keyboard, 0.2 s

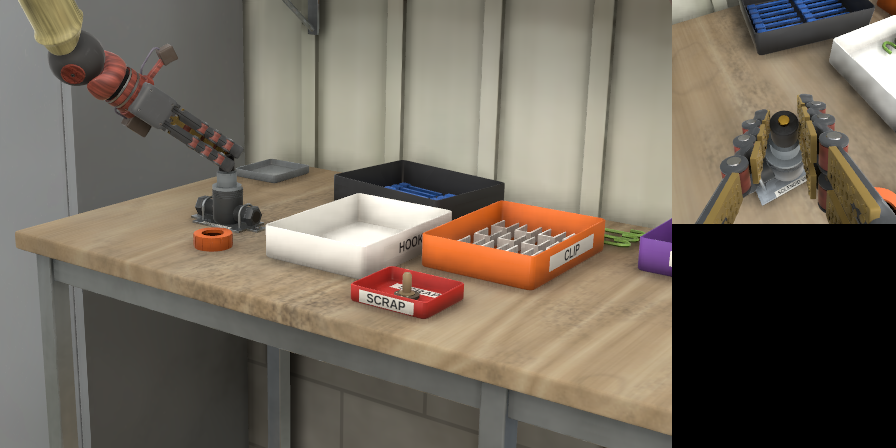R -178 386 1748, 72 58 37, 46 -1 -89, 25. Camera 505, 0 28 96, 100 -1 0

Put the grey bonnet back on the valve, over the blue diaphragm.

> z22
